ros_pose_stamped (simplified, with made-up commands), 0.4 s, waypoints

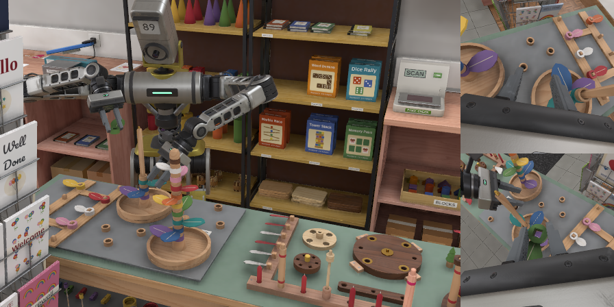R 425 -119 1154, 63 35 -69, 49 -87 0, 30. L 554 23 1027, 40 -61 -68, -84 -55 0, 47. Base. Camera 2018 259 1800, -91 0 -42, 0 100 0
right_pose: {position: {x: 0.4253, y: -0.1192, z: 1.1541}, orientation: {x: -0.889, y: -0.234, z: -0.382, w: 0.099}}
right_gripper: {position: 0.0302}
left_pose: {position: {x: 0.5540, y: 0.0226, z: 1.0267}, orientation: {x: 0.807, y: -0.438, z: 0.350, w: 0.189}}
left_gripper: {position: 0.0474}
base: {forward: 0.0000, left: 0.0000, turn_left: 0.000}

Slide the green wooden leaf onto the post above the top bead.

right_pose: {position: {x: 0.4311, y: -0.0526, z: 1.2006}, orientation: {x: -0.915, y: -0.083, z: -0.394, w: 0.036}}
right_gripper: {position: 0.0000}
left_pose: {position: {x: 0.6195, y: -0.0135, z: 0.9213}, orientation: {x: 0.782, y: -0.482, z: 0.338, w: 0.206}}
base: {forward: -0.0002, left: 0.0000, turn_left: 0.000}
